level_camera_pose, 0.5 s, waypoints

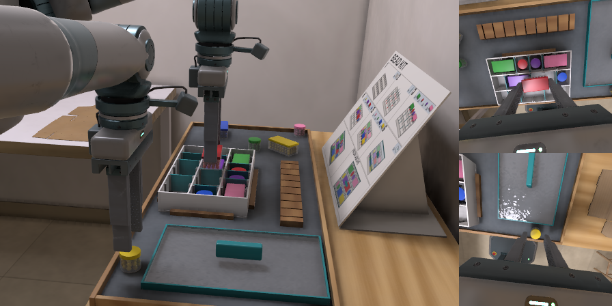R -133 371 645, 0 100 0, -10 0 -99, 45. L -22 340 927, 0 100 1, -5 1 -100, 69. Camera 1228, 1 35 94, 100 -4 0
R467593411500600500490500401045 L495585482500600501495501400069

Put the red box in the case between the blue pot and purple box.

L494587475500600500490500400059
